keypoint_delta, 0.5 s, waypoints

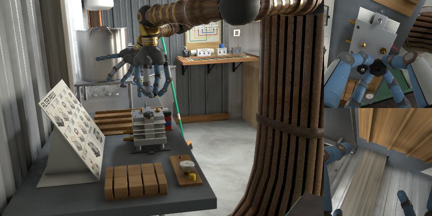R -241 284 1687, -64 77 0, -27 -22 -94, 150, tips 0 -85 179, 146 0 157, 0 85 179, -146 0 157. L -46 272 1282, 1 100 2, 30 -2 95, 32, tips 0 25 178, 25 0 178, 0 -26 178, -26 0 178. Base. Camera 484, -1 25 97, 100 4 0

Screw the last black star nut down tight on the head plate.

R501501500498500495500502503t500500500i500500500m500500500r499500500 L464518585477500484520498509t500487493i481500490m500519490r519500490 B500500500
